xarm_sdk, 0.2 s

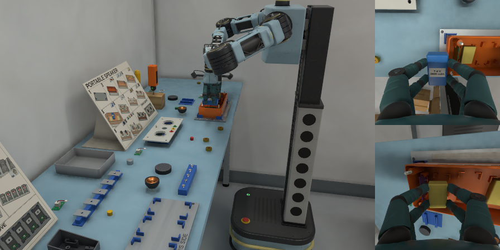R 348 -81 72, 0 -28 -96, 0 96 -28, 29, tips 19 -21 130, 19 24 131, -19 23 131, -19 -22 130. L 339 133 112, 0 0 -100, 0 -100 0, 31, tips 19 23 130, 19 -24 131, -19 -24 131, -19 23 131. Base. Camera 113 1586 597, 21 -90 -39, -97 -22 -1
right.set_servo_cartesian([347.6, -80.8, 71.9, -163.7, 0.1, -179.8])
right.set_gripper_position(219)
right.move_thumb(18.8, -21.4, 129.8)
right.move_index(18.6, 23.5, 130.5)
right.move_middle(-18.6, 23.0, 130.5)
right.move_ring(-18.6, -22.0, 130.5)
left.set_servo_cartesian([338.8, 132.6, 112.0, 179.8, 0.0, 0.1])
left.set_gripper_position(233)
left.move_thumb(18.6, 23.1, 130.1)
left.move_index(18.6, -23.7, 130.8)
left.move_middle(-18.6, -23.6, 130.8)
left.move_ring(-18.6, 23.4, 130.6)
base.move(0.0, 0.0, 0.0)

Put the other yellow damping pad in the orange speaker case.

right.set_servo_cartesian([345.6, -80.7, 59.0, -164.4, -0.3, -179.3])
right.set_gripper_position(105)
right.move_thumb(18.7, 6.7, 116.7)
right.move_index(18.6, -22.4, 100.6)
right.move_middle(-18.6, -21.9, 100.6)
right.move_ring(-18.6, 21.8, 101.9)
left.set_servo_cartesian([338.8, 132.6, 112.2, 179.8, 0.0, 0.1])
left.set_gripper_position(120)
left.move_thumb(18.6, -6.5, 116.5)
left.move_index(18.6, 22.0, 100.0)
left.move_middle(-18.6, 22.2, 99.9)
left.move_ring(-18.6, -21.3, 102.2)
